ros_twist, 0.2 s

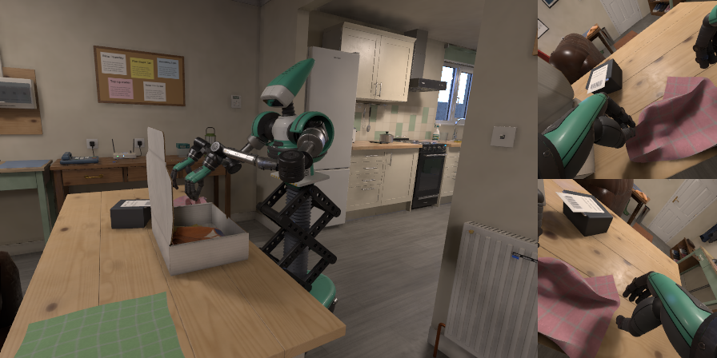R 550 -126 869, 0 5 -100, 100 0 0, 36, tips 15 21 124, 21 72 126, 4 72 125, -12 73 121, -28 74 109. L 543 71 868, -2 -10 -100, -100 0 2, 0, tips 15 -38 125, 21 -51 126, 4 -50 125, -13 -47 122, -28 -49 110. Base. Camera 841 1266 1205, -47 -86 -21, -88 47 3

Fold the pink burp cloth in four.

right_twist: {linear: {x: 0.009, y: 0.030, z: -0.041}, angular: {x: -0.02, y: -0.06, z: 0.00}}
right_gripper: {position: 0.036}
right_thumb: {thumb_x: 0.000, thumb_y: 0.000, thumb_z: 0.000}
right_index: {index_x: 0.000, index_y: 0.000, index_z: 0.000}
right_middle: {middle_x: 0.000, middle_y: 0.000, middle_z: 0.000}
right_ring: {ring_x: 0.000, ring_y: 0.000, ring_z: 0.000}
right_little: {little_x: 0.000, little_y: 0.000, little_z: 0.000}
left_twist: {linear: {x: 0.015, y: 0.013, z: -0.040}, angular: {x: -0.04, y: -0.06, z: -0.02}}
left_gripper: {position: 0.000}
left_thumb: {thumb_x: 0.000, thumb_y: 0.000, thumb_z: 0.000}
left_index: {index_x: 0.000, index_y: 0.000, index_z: 0.000}
left_middle: {middle_x: 0.000, middle_y: 0.000, middle_z: 0.000}
left_ring: {ring_x: 0.000, ring_y: 0.000, ring_z: 0.000}
left_little: {little_x: 0.000, little_y: 0.000, little_z: 0.000}
cmd_vel: {linear: {x: 0.000, y: 0.000}, angular: {z: 0.00}}
